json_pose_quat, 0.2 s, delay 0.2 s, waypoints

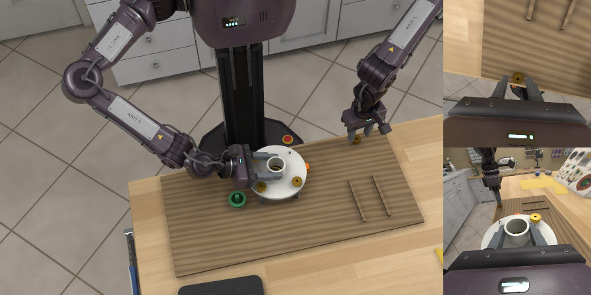R 468 2 112, 3 94 -34, 100 -3 0, 50. L 384 268 52, 0 0 -100, 17 -99 0, 40. Base. Camera 1159 -160 1366, -53 2 -85, 17 98 -8
{"right": {"position": [0.468, 0.002, 0.112], "rotation": [0.401, -0.586, -0.571, -0.413], "gripper": 0.050}, "left": {"position": [0.384, 0.268, 0.052], "rotation": [0.002, 0.996, 0.084, 0.001], "gripper": 0.040}, "base": [0.000, 0.000, 0.000]}

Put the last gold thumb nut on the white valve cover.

{"right": {"position": [0.468, 0.003, 0.113], "rotation": [0.400, -0.585, -0.572, -0.412], "gripper": 0.040}, "left": {"position": [0.385, 0.267, 0.052], "rotation": [0.000, 0.997, 0.082, 0.003]}, "base": [0.000, 0.001, 0.000]}
